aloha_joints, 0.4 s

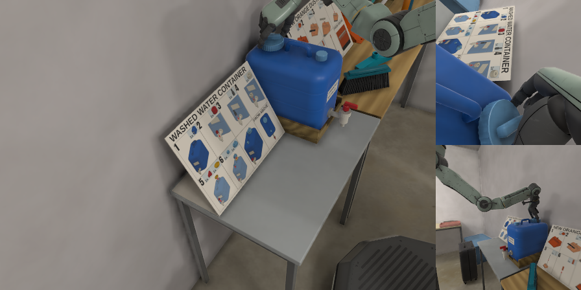R joints 12 42 69 39 -94 -94, 771 -11 297, 33 -3 -94, 10 100 0, 50, tips 19 11 149, 20 108 150, 8 53 85, -13 48 75. Torso joints 717. Camera -21 787 935, 59 -38 -71, -62 -77 -10
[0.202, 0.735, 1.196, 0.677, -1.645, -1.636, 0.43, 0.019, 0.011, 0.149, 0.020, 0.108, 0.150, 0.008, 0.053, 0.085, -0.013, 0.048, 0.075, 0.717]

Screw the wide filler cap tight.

[0.193, 0.686, 1.284, 0.639, -1.591, -1.512, 0.30, 0.020, 0.027, 0.148, 0.021, 0.091, 0.150, 0.008, 0.053, 0.079, -0.013, 0.049, 0.071, 0.717]
